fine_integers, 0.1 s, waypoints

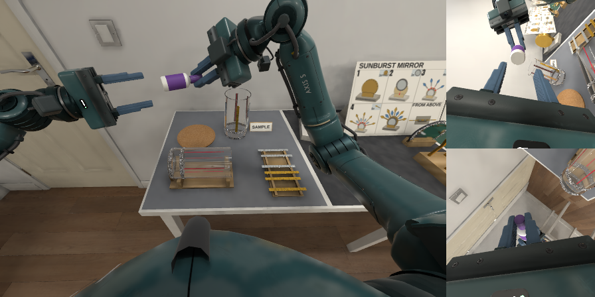R 500 -7 315, 40 71 -58, -67 -19 -71, 16. L 471 119 306, 28 -96 0, -18 -5 -98, 50. Base. Head -8 45. Camera 110 -11 464, 70 -10 -71, -14 -99 0
50032,-662,31526,-19003,10752,-31,1585,47058,11921,30571,-5059,21172,-21637,4979,0,0,0,-1410,7883

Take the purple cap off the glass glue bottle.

50110,-636,31576,-18988,10704,-8,19,47125,11984,30584,-5108,21213,-21598,4979,-357,352,-241,-1284,7745
